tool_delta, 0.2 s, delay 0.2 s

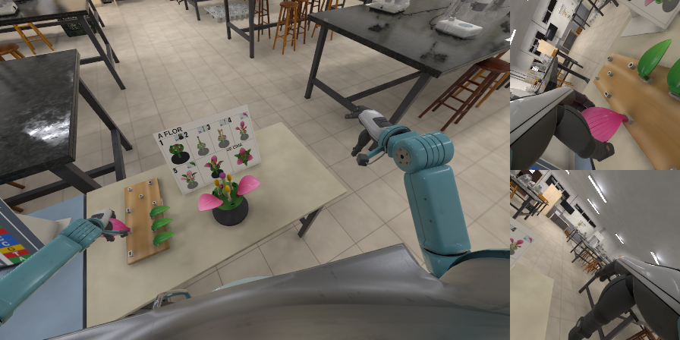R 295 390 425, -2 88 47, -5 -47 88, 96, tips 15 -12 123, 21 106 124, 4 106 125. L -531 688 239, -23 97 -9, 41 1 -91, 55, tips 15 -8 124, 21 -84 125, 4 -73 125. Base. Head -13 53. Camera 1536, 0 80 60, 100 0 0

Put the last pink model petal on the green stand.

R500500500i500500500 L497499464500500502481t500493500i500506500m500504500 B500500500
